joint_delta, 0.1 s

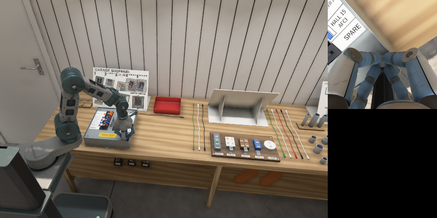R joints 52 9 12 130 0 39 115, 310 -384 893, 0 1 -100, -100 -9 0, 15, tips 0 -16 157, 16 0 157, 0 18 158, -18 0 158. Torso joints 595. Base. Camera -635 -696 1939, 76 6 -65, 9 -100 1

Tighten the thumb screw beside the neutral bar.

R452573507495499497745496t500501500i499500500m500497499r503500499 B500500500
